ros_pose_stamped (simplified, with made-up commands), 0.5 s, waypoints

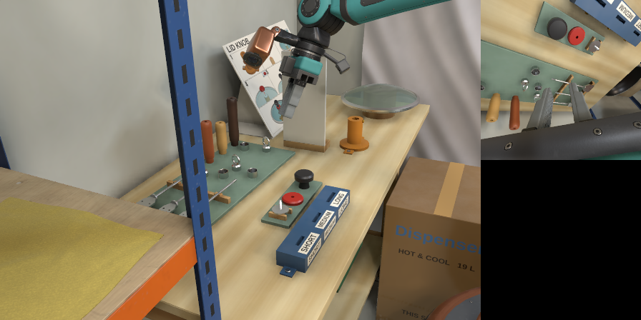R 615 153 185, 9 45 -89, -83 53 19, 26. Camera -19 897 545, 66 -61 -44, -70 -71 -6
pose: {position: {x: 0.6148, y: 0.1533, z: 0.1852}, orientation: {x: -0.448, y: 0.863, z: 0.184, w: 0.147}}
gripper: {position: 0.0258}

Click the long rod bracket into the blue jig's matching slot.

pose: {position: {x: 0.6593, y: 0.3159, z: 0.1290}, orientation: {x: -0.665, y: 0.658, z: 0.274, w: 0.223}}
